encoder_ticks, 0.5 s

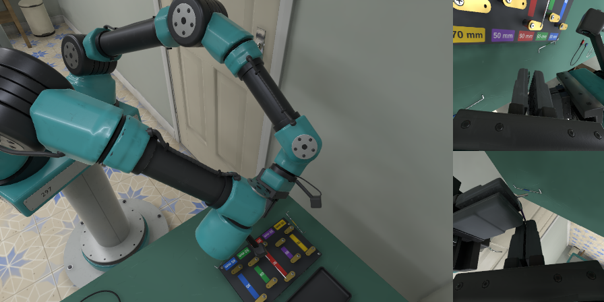R joints -11 61 74 43 56 6, 678 46 77, -14 79 -59, -42 -59 -69, 1. L joints -7 63 64 27 65 -23, 726 48 69, -18 -68 -71, -22 -68 70, 7. Camera 827 -322 657, -33 62 -71, 87 49 1
1917,2743,2886,2533,2684,2121,1,1973,2763,2772,2357,2785,1788,7

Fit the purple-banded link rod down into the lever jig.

1917,2743,2886,2533,2684,2121,0,1972,2764,2777,2363,2777,1782,0
